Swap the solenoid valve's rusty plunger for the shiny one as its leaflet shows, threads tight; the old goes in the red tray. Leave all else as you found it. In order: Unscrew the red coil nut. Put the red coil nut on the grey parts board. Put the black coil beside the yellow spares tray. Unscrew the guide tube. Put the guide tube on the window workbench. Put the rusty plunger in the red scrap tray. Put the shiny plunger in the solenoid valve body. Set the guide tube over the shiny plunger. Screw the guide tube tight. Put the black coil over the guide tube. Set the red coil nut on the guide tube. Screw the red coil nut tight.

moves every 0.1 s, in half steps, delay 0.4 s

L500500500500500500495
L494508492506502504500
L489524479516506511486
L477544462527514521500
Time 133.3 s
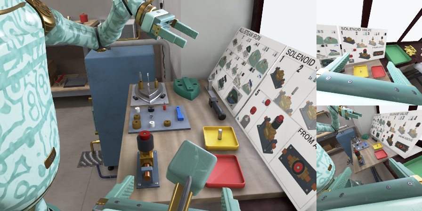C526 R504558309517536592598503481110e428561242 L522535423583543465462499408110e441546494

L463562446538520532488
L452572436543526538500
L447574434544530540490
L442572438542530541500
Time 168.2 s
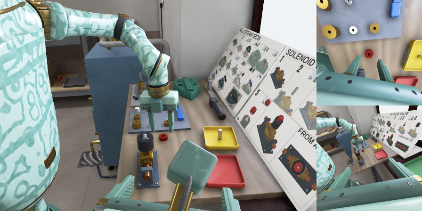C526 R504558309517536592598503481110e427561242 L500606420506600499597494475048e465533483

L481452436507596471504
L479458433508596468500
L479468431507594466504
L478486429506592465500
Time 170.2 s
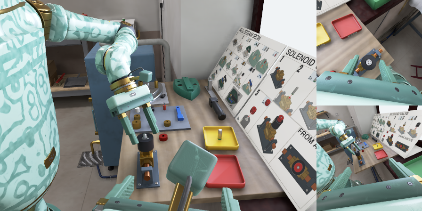C526 R504558309517536592598503481110e427561242 L490590385536584460426500433059e467540478

hold
hold
L500500500500500500460
L500500500500500500460
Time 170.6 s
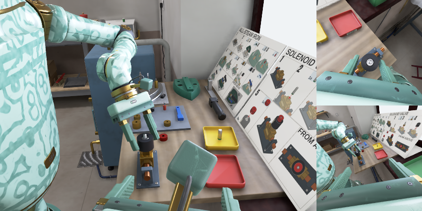C526 R504558309517536592598503481110e427561242 L490595385536584460426500433059e466543478

L497498499500500500460
L498498501500500500490
L500498500500500500490
L500498500500500500490
hold
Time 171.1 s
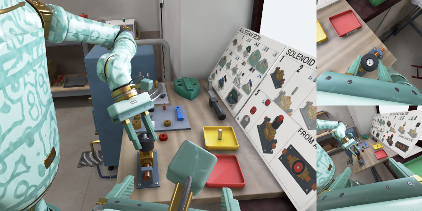C526 R504558309517536592598503481110e427561242 L490595385536584460426500433042e466543478

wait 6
L498498501
hold
hold
L500480500
L500460500
L500444500
L505438507500498500500
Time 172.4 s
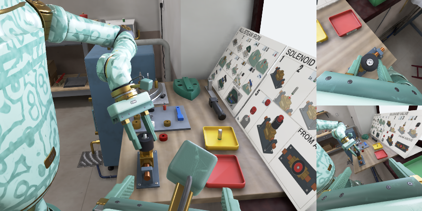C526 R504558309517536592598503481110e427561242 L489595385536584460426500433043e466543478

L529446531500492500500
L553468556500488500500
L568494571500486500500
L571516574500486500500
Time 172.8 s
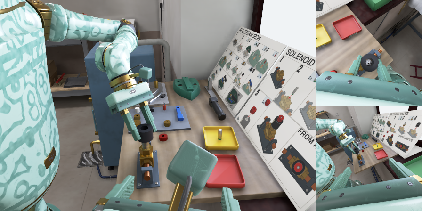C526 R504558309517536592598503481110e427561242 L490588385536584460426500433043e467539479

L568534571500486500500
L563546569500486500500
L558560564501484497500
L550572555501484497500
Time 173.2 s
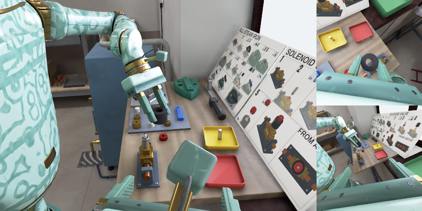C526 R504558309517536592598503481110e427561242 L501581397539585464432500426043e463532485

L537582540500486500500
L524584529500488500500
L512574517501490497500
L502556506501494497500
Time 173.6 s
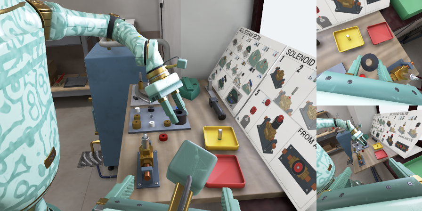C526 R504558309517536592598503481110e427561242 L515593411543585468441500419043e456534490

L497536499
L497518497
L497508499
hold
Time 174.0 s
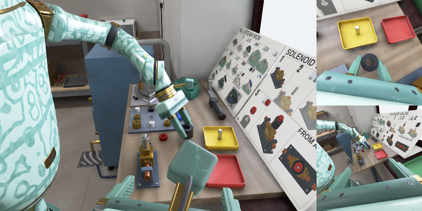C526 R504558309517536592598503481110e427561242 L521609417546584472448500415043e455541488

hold
L500502500
L500506500
L500498500
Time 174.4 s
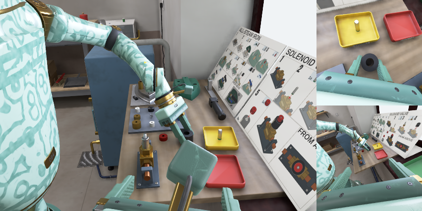C526 R504558309517536592598503481110e427561242 L520613417546584472448500415043e455544487

hold
hold
hold
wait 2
L498500501500500500515
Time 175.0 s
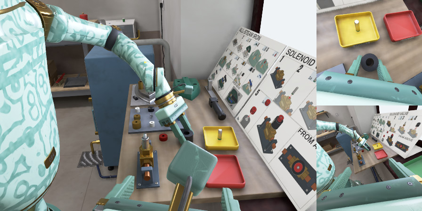C526 R504558309517536592598503481110e427561242 L521613417546584472448500415043e455544487

hold
hold
L499498498
hold
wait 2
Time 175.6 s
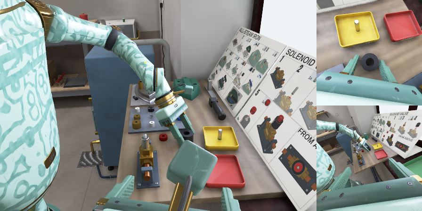C526 R504558309517536592598503481110e427561242 L520613417546584472448500415058e455544487

L500480500
L498458501501500502500
L492432497509508507500
L484412487521520513497
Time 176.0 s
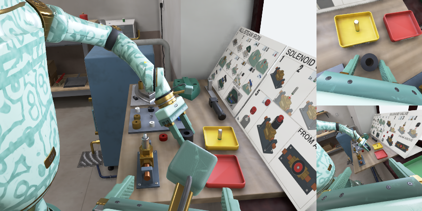C526 R504558309517536592598503481110e427561242 L520613416546584472448500415058e455544487

L470410472527526517500
L455418456526528519500
L442432442527530521500
L434448435526530524500
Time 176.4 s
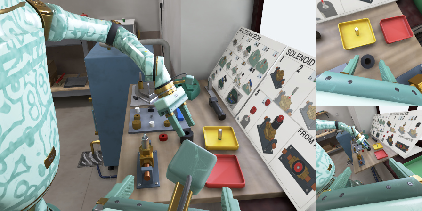C526 R504558309517536592598503481110e427561242 L519602416542587475444503417056e456540488

L427462427524532525500
L425476423521532524497
L428490429519530524500
L435502437514528522500
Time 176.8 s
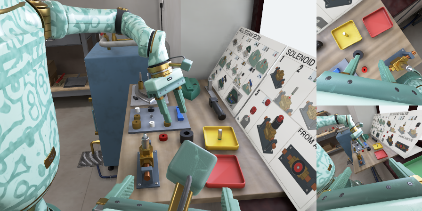C526 R504558309517536592598503481110e427561242 L509586406526595485428509432055e467529482

L454512455510520518500
L474516476505512511500
L490512491502506506500
hold
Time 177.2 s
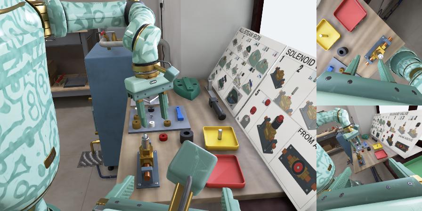C526 R504558309517536592598503481110e428561242 L494582391507600497413504451052e480521466

hold
hold
L498498501
hold
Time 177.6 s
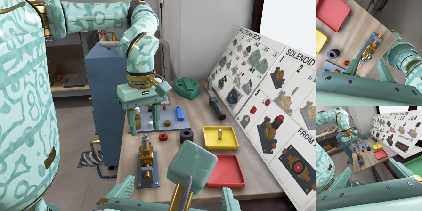C526 R504558309517536592598503481110e428561242 L489585386500600500409500458052e484522457

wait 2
L499516498500496500500
L499536498500490500497
L497554499500476500500
L497560499500466500500
L498550501500472500500
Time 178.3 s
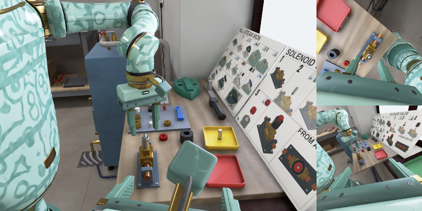C526 R504558309517536592598503481110e427561242 L489585386500600500409500458052e484522457

L500532500499482498500
L500516500
L498506501500498500460
L498500501500500500460
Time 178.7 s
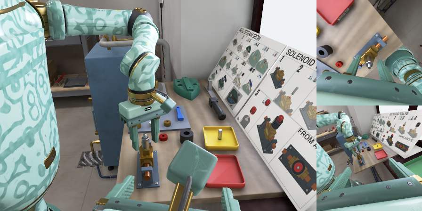C526 R504558309517536592598503481110e427561242 L489597386499600500419500441049e484528456

L500500500500500500465
hold
hold
hold
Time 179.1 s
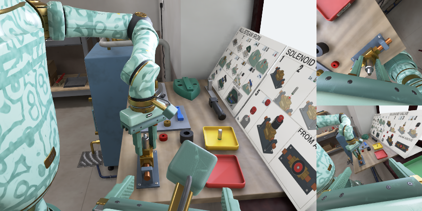C526 R504558309517536592598503481110e427561242 L489600386500600500422500437035e484531456

L500500500500456500500
L500500500500410500500
L500500500500390500500
L500500500501388502500
L500500500503392501500
L500500500503392501500
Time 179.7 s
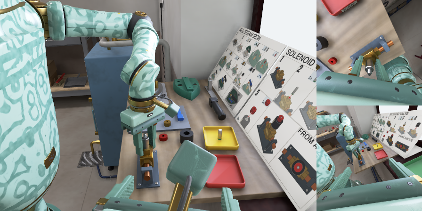C526 R504558309517536592598503481110e427561242 L489600386500600500437500422035e484531456

L500500500503390501500
L501500502503390501500
L501500502503392501500
L501500502503390501500
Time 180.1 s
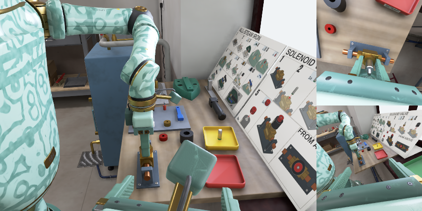C526 R504558309517536592598503481110e427561242 L489600386500600499515499401035e485527455

L501500502503390503500
L501500502502392504500
L501500502501390502500
L501498502501392502500
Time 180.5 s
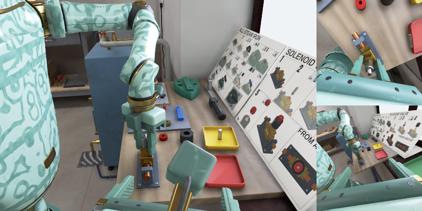C526 R504558309517536592598503481110e427561242 L489600386501600499583499444035e485523454

L499498503501390502500
L499500503502390504500
L498500501502390504500
L498500501501390502500
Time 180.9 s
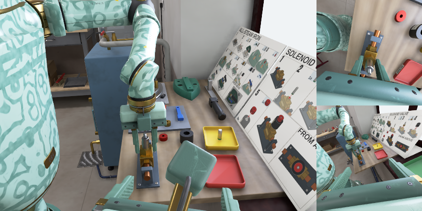C526 R504558308517536592598503481110e427561242 L489600386501600500597499523034e486519453

L498500501501392502500
L499500503501392502500
L499500503501392502500
L498500501503396501500
